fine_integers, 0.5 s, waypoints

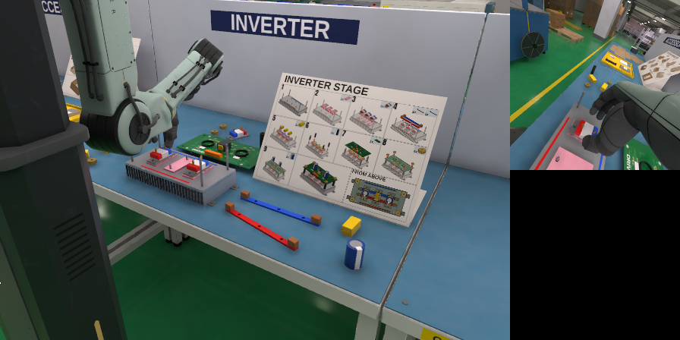R 331 188 105, -21 -1 -98, -1 100 0, 46, tips 19 23 149, 31 88 150, 8 88 150, -13 50 71. Base. Camera -330 -562 517, 74 49 -46, 55 -83 0
33059,18846,10505,140,-29282,74,4587,1936,2281,14885,3076,8779,15018,823,8778,14997,-1330,5010,7122,0,0,0

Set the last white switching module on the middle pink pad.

41809,22981,16613,-966,-30070,-70,5403,1940,1987,14885,3074,9267,15014,821,9266,14993,-1328,4855,7906,-14,0,-2
